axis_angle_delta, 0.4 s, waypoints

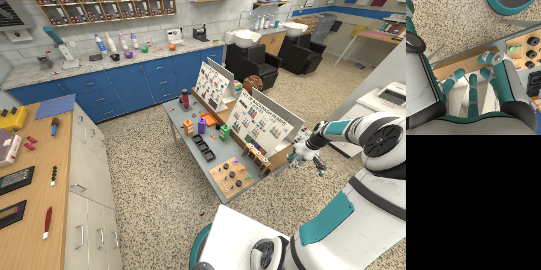R 559 -85 240, 0 0 -100, 34 94 0, 93, tips 0 -119 127, 25 -8 147, 13 18 147, -14 18 146, -26 -8 146. Base. Head 25 50. Camera 11 221 904, 58 27 -77, 42 -91 0

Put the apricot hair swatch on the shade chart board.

position: 0.0 0.0 0.0; gripper: 9.3; thumb: 0.0 0.0 0.0; index: 0.0 0.0 0.0; middle: 0.0 0.0 0.0; ring: 0.0 0.0 0.0; little: 0.0 0.0 0.0
base: -3.3 3.8 0.0
